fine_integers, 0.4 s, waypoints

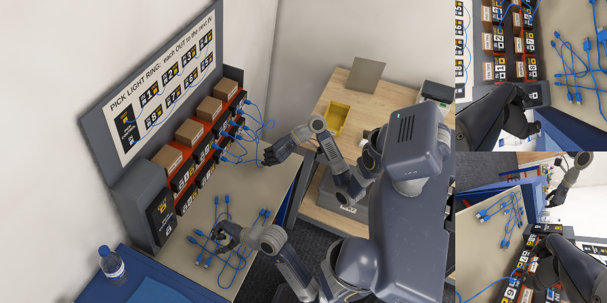R 457 -226 216, 71 0 -70, 0 100 0, 22, tips 15 21 124, 15 72 125, 6 44 74, -10 40 66, -21 40 59. L 461 179 198, 49 51 -71, -72 69 0, 22, tips 15 -21 125, 15 -72 125, 6 -43 74, -10 -40 66, -21 -39 60. Base. Camera 194 637 1280, 30 -58 -76, -89 -46 1
45717,-22613,21608,19,23508,44,2175,1525,2113,12392,1476,7223,12540,646,4353,7424,-973,4008,6589,-2108,3961,5910,46136,17891,19787,-9433,22028,3840,2161,1470,-2122,12460,1492,-7239,12538,606,-4327,7365,-984,-4001,6600,-2131,-3864,5997,0,0,0

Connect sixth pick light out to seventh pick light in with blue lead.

42495,-27309,25576,5,23563,-9,735,1570,3393,12191,1688,5750,12245,647,4353,7224,-973,4008,6389,-2108,3961,5810,47225,17641,16449,-12151,21338,4509,339,1656,-3790,12167,1696,-5637,12232,607,-4329,7229,-983,-4000,6359,-2148,-3889,5807,0,4,1
